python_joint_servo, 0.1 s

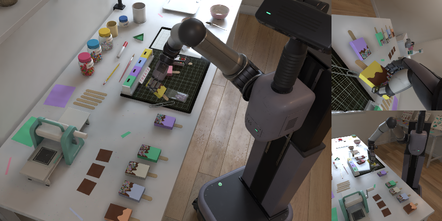R joints 138 11 -68 123 -92 75 2, 316 -421 135, 25 -26 -93, 72 69 0, 51, tips 15 7 105, 18 70 106, 3 70 105, -11 69 102. Torso joints 690. Base. Camera 712 510 1122, -28 -59 -75, -90 43 -1
arm.servo_j([2.406, 0.198, -1.183, 2.147, -1.604, 1.309, 0.036])
arm.gripper.move(0.051)
arm.move_thumb(0.015, 0.007, 0.105)
arm.move_index(0.018, 0.070, 0.106)
arm.move_middle(0.003, 0.070, 0.105)
arm.move_ring(-0.011, 0.069, 0.102)
torso.move(0.690)
base.move(0.000, 0.000, 0.000)

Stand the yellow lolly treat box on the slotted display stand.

arm.servo_j([2.471, 0.359, -1.328, 2.082, -1.576, 1.367, -0.216])
arm.gripper.move(0.036)
arm.move_thumb(0.015, 0.025, 0.104)
arm.move_index(0.018, 0.064, 0.106)
arm.move_middle(0.003, 0.064, 0.104)
arm.move_ring(-0.010, 0.067, 0.101)
